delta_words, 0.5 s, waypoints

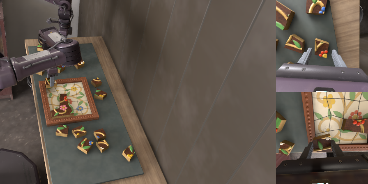R -252 1164 1266, 0 100 0, 39 0 -92, 53. L -244 1183 1633, 0 100 0, 1 0 100, 61. Base. Camera 1245, 12 67 73, 98 -18 0

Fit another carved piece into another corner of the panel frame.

R right 2 near 2 close 10 L right 1 up 1 near 2 tipaway 0 B500500500
